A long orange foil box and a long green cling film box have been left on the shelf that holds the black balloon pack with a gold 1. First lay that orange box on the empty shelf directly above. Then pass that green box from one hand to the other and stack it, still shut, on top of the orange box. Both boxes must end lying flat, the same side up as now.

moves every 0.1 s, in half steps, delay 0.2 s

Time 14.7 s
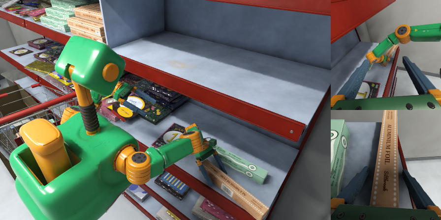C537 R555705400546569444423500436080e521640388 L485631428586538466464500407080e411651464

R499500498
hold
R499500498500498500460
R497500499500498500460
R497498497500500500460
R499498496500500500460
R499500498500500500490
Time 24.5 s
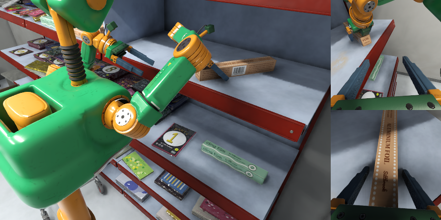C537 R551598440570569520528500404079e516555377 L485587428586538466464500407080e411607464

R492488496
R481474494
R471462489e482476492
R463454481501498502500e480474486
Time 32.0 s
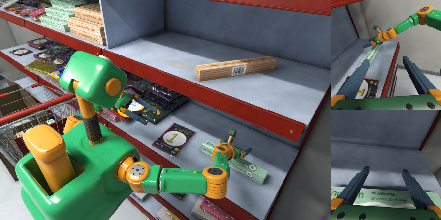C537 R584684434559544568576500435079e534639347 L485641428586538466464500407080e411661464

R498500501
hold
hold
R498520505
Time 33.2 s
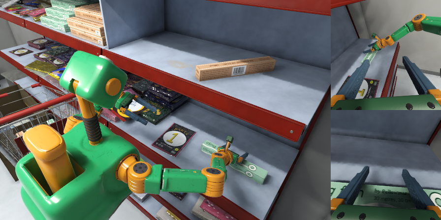C537 R584698438558544569577500436079e534647353 L485641428586538467464500407080e411661464

R477506478
R473506472
R474504469
R476504470
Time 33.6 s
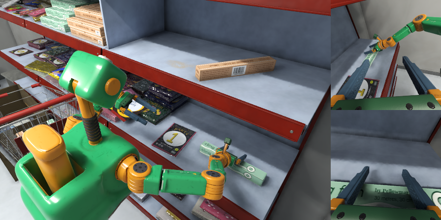C537 R581699436558543569576501436079e534648352 L485641428586538466464500407080e411661464

R476504470
R475504471
R475504471
R475504471
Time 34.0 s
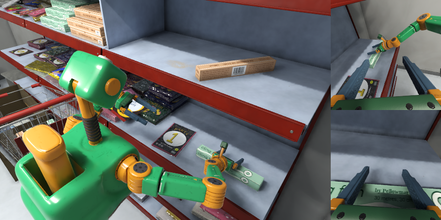C537 R576699430558544569576500436079e534648345 L485641428586538466464500407080e411661464

R475504471
R475504471
R477504472
R485504482
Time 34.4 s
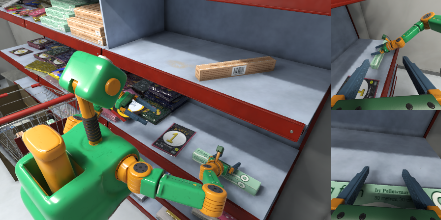C537 R571699424558543569576500436079e532648338 L485641428586538466464500407080e411661464

R493504492
hold
hold
hold
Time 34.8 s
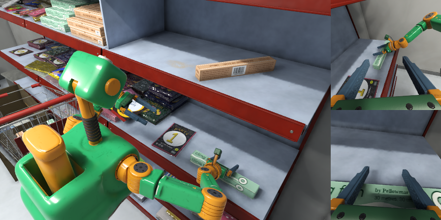C537 R569699421558544569577500436079e531648335 L485641428586538466464500407080e411661464

R497486497
R499468496498502501500
R503454497497510503500
R503454497495516504500
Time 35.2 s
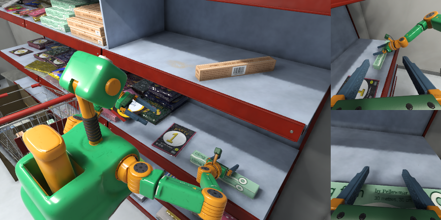C537 R569697421558544569576500436079e531647334 L485641428586538466464500407080e411661464

R505468496492522507500
R506484494491526510500
R507496491491530510500
R507504489491532512500e513486548
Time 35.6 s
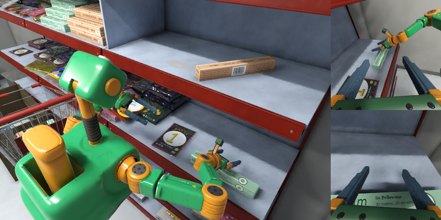C537 R570689420564550558567500426079e532644335 L485641428586538466464500407080e411661464

R505510490491534512500
R502512489491534512500
R500514487494534513500
R500512489494534513500
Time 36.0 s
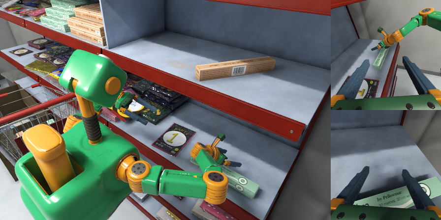C537 R572690418571560538547500412079e534641344 L485641428586538467464500407080e410661463

R498510488494534513500
R496508489496534512500
R493504488498534511500
R490498489500534511500
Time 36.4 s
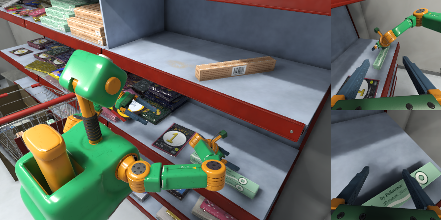C537 R572693416571568517524500403079e535641355 L485641428586538467464500407080e410661464

R487492488500534511500
R487488488502536510500
R484486486501536508500e491486535
R483482487501536508500
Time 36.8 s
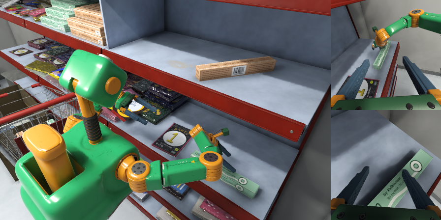C537 R571693414567574501502500400079e534640363 L485641428586538467464500407080e410661464

R483480487501536508500
R481482488503536508500
R481484490502534506500
R481488490502534506500
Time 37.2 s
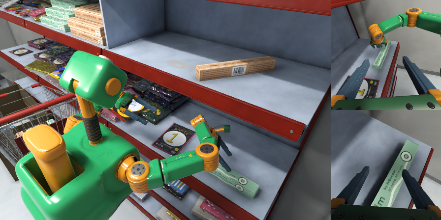C537 R567689411558579482471500404079e532637369 L485641428586538467464500407080e411661464

R483494489504534505500
R484498491504534505500
R487500494503528503500
R492504495503522503500
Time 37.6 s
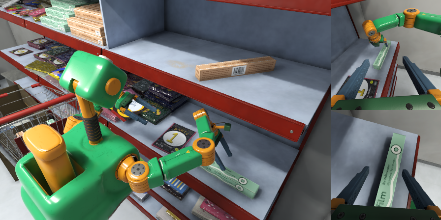C537 R563687409548583471448500415079e530637375 L485641428586538466464500407080e411661464

hold
hold
hold
hold
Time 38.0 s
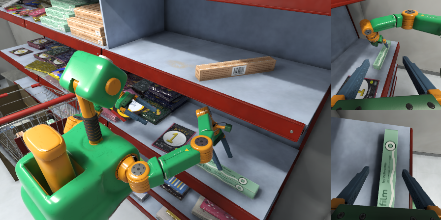C537 R562688408542584466437500422079e529637378 L485641428586538466464500407080e411661464

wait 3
R498520494499502498500
R498540490
R498546490
R498542490499500498500
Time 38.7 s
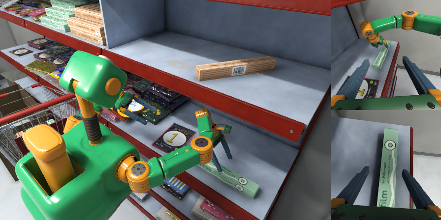C537 R562691408542584465436500423079e529638378 L485641428586538466464500407080e411661464

R498536490
R499532492
R498526494500500500500
R498520494
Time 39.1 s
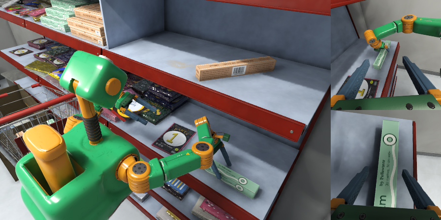C537 R562700406543583465436500423079e529643377 L485641428586538466464500407080e411661464

R499514496
R499510496
R497506497
hold
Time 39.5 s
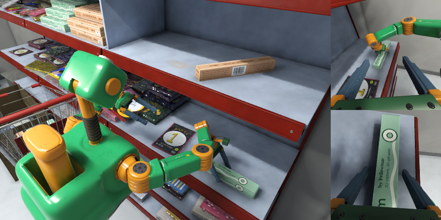C537 R562704406543583465436500423079e529645376 L485641428586538466464500407080e411661464

hold
hold
R499498498499500498460
R499500498499500498460
R497500499500500500460
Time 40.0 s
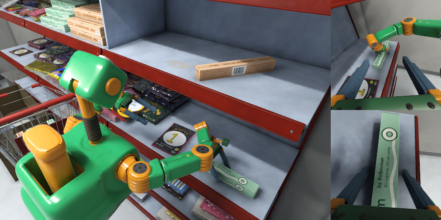C537 R562705405543583465436500423079e529646376 L485641428586538466464500407080e411661464

R497500499500500500460
R497500499500500500490
R499500498500500500490
R499500498500500500490
